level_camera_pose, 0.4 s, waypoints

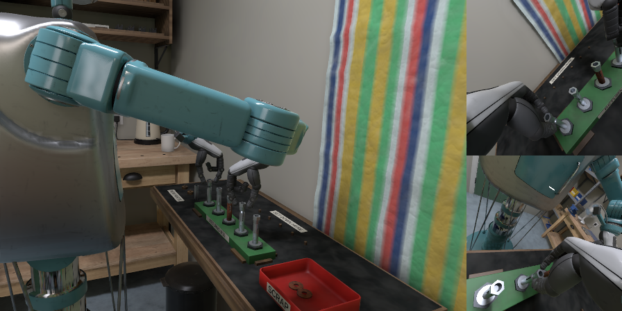R 35 302 848, 1 100 0, -92 0 40, 13, tips 15 27 124, 15 67 126, 7 44 74. L -61 304 1051, 0 100 0, -96 0 -29, 12, tips 15 -28 125, 16 -66 125, 6 -43 74. Base. Camera 422, 1 21 98, 100 -4 0
R509576462501600500408500540013t500500500i500500500m500500500 L485576513500600500404500471012t500500500i500500500m500500500 B500500500

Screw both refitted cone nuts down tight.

R508575462501600500400501493014t500501500 L485576513500600500429500430012i500499501 B500499500
